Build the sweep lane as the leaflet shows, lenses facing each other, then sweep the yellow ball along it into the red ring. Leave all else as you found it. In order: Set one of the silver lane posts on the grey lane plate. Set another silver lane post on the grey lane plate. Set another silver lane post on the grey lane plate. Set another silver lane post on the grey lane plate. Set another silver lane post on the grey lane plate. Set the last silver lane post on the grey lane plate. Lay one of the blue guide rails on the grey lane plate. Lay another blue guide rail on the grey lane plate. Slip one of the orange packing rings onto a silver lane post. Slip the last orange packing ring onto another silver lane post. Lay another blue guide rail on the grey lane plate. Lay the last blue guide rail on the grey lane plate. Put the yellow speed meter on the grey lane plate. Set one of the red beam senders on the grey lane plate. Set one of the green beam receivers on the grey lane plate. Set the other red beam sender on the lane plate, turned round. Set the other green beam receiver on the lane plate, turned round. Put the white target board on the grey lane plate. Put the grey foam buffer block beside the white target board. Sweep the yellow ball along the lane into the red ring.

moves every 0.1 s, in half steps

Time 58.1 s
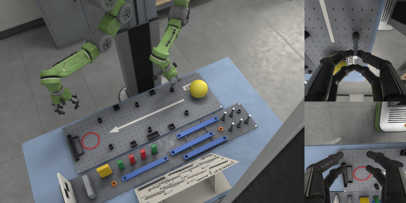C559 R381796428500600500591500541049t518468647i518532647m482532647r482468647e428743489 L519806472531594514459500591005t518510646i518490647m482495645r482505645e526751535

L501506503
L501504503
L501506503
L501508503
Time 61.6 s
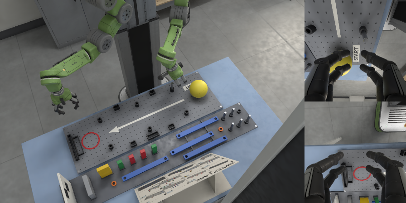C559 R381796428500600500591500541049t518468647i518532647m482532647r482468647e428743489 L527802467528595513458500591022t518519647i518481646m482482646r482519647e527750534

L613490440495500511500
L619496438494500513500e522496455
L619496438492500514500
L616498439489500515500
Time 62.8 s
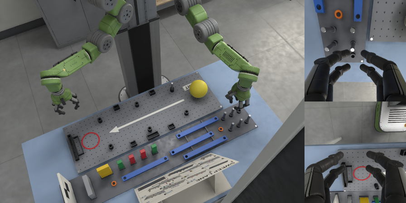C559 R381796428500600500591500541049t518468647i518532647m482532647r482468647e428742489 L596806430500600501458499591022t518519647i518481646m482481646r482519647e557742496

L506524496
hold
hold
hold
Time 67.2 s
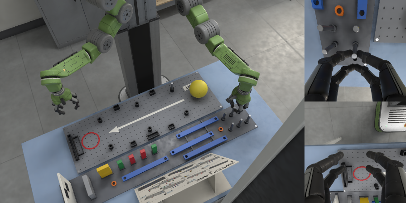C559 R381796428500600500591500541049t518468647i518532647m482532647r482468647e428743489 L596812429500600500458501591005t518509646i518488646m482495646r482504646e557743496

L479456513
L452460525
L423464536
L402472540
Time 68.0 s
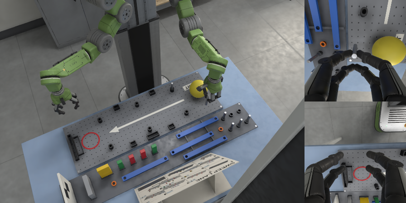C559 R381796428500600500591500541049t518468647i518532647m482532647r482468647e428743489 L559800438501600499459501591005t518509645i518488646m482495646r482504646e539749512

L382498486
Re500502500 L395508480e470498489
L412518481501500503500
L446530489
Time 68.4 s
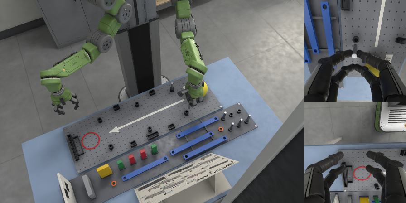C559 R381796428500600500591500541049t518468647i518532647m482532647r482468647e428743489 L540802434501600500458500591005t518509645i518488646m482495646r482504646e532750510

L477534497
L496522500
hold
hold
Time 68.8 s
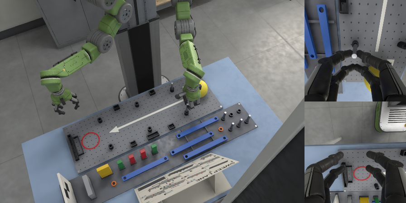C559 R381796428500600500591500541049t518468647i518532647m482532647r482468647e428743489 L536807433500600500458500591005t518509645i518488646m482495646r482504646e531751510

hold
L501500503
L501502503
L501506503
L501506503
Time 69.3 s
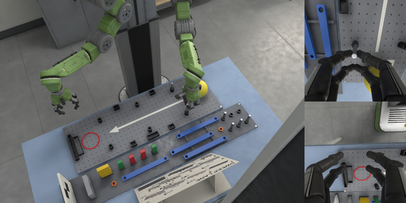C559 R381796428500600500591500541049t518468647i518532647m482532647r482468647e428743489 L536807433500600500458500591005t518509645i518488646m482495646r482504646e532752510

L503506503
L501504503
L501504503
L501508503
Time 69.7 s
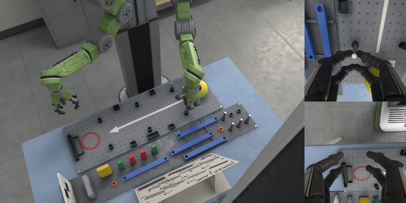C559 R381796428500600500591500541049t518468647i518532647m482532647r482468647e428743489 L536809434500600500458500591005t518509645i518488646m482495646r482504646e532752510

L501510503
L501510503
L501510503
L501510503
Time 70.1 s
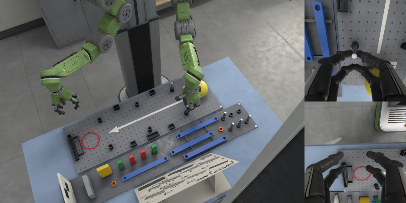C559 R381796428500600500591500541049t518468647i518532647m482532647r482468647e428743489 L537811434500600500458500591005t518509645i518488646m482495646r482504646e532753510

L501510503
L501510503
L501510503
L501510503
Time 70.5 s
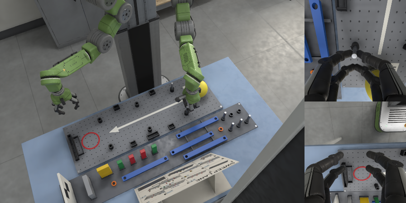C559 R381796428500600500591500541049t518468647i518532647m482532647r482468647e428743489 L537814434500600500459500591005t518509645i518488646m482495646r482504646e532754510

L501506503
hold
Lt500477487i500536477
hold
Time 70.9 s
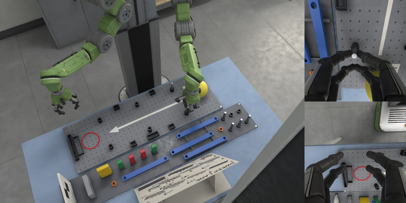C559 R381796428500600500591500541049t518468647i518532647m482532647r482468647e428743489 L537815434500600500458500591005t518509645i518488646m482495646r482504646e532754511

hold
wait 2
L502500501
hold
hold
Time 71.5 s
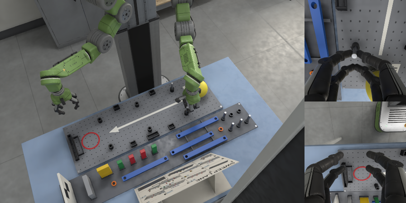C559 R381796428500600500591500541049t518468647i518532647m482532647r482468647e428743489 L537815433500600500459500591005t518509646i518488646m482495646r482504646e532754510

Lt500478488i500534479m500535476r500465476
Lt500489495i500518492m500519491r500482491
Lt500501500i500501500m500501500r500499500
Li500499500m500499500r500501500
L501502503t500501499i500498500m500499499r500501499
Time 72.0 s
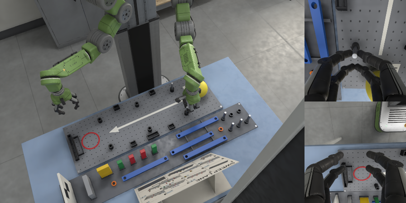C559 R381796428500600500591500541049t518468647i518532647m482532647r482468647e428743489 L537815433500600500459500591009t518511646i518486646m482493647r482506647e532754510

Lt500501500i500498500m500499499r500501499
Lt500503500i500498500m500498500r500502500
L501498503t500508501i500493500m500490500r500511500
Li500494500
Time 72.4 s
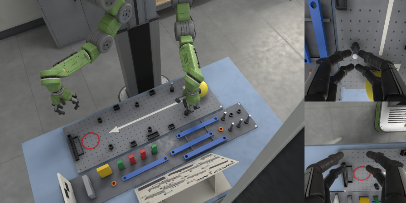C559 R381796428500600500591500541049t518468647i518532647m482532647r482468647e428743489 L537815433500600500458500591016t518515646i518483646m482490647r482510647e532754510

Lt500503500i500497500
Li500501500
Lt500499500i500503500
hold
hold
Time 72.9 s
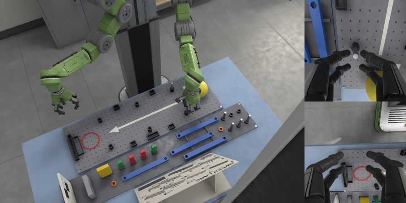C559 R381796428500600500591500541049t518468647i518532647m482532647r482468647e428743489 L537815433500600500458500591020t518518646i518482646m482482647r482518647e532754510

hold
L501476503
L503454503t500501500i500499500m500499500r500501500
L513448499
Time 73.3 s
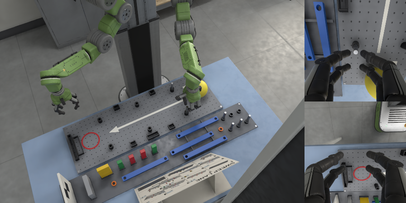C559 R381796428500600500591500541049t518468647i518532647m482532647r482468647e428743489 L537810433500600500459500591020t518518646i518482646m482482647r482518647e532753511

L532456497r500501500
L564466489
L590476485
L605484480
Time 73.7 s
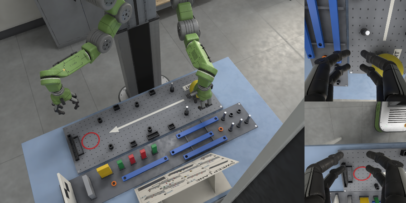C559 R381796428500600500591500541049t518468647i518532647m482532647r482468647e428743489 L552802431500600500458500591021t518519646i518481646m482481647r482519647e536749507

L612492479
L614498478
L612502479
L599512484
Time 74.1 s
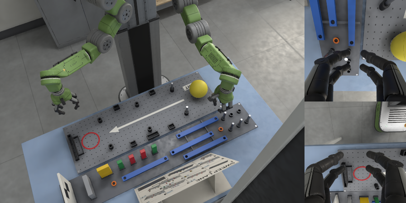C559 R381796428500600500591500541049t518468647i518532647m482532647r482468647e428743489 L576803426499600501458499591021t518519646i518481646m482481647r482519647e547744498

L582522488
L551530494
L520532498
L504522502
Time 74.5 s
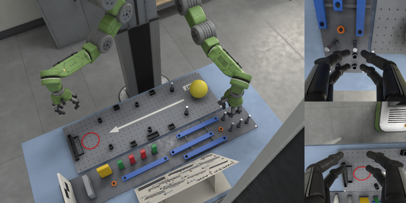C559 R381796428500600500591500541049t518468647i518532647m482532647r482468647e428743489 L585809424500600501459499591021t518519646i518481646m482481647r482519647e553743494

hold
L499500502
hold
L499502502
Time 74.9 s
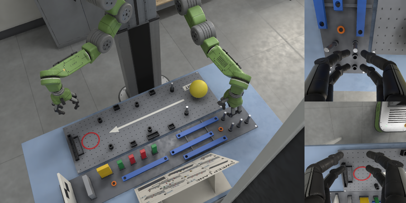C559 R381796428500600500591500541049t518468647i518532647m482532647r482468647e428743489 L585809424500600500458500591021t518519646i518481646m482481647r482519647e553743494

L499512502
L499524502
L499528502
L499526502
